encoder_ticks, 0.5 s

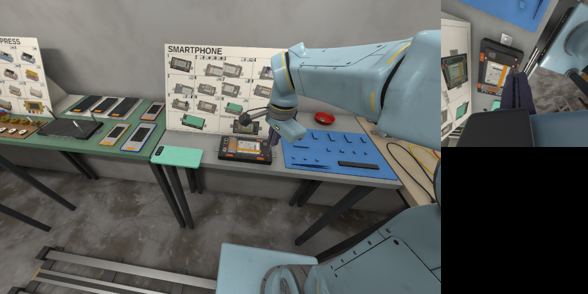R joints -7 -2 9 111 -25 85 50, 387 95 99, 1 -2 -100, -85 -53 0, 7. Torso joints 258. Base. Head 8 46. Camera 19 196 426, 69 10 -72, 14 -99 0
1964,2020,2151,3309,1761,3014,2616,7,258,0,0,2048,2140,2571

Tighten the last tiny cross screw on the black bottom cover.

1985,2022,2165,3315,1766,3010,3255,0,257,0,0,2048,2139,2571
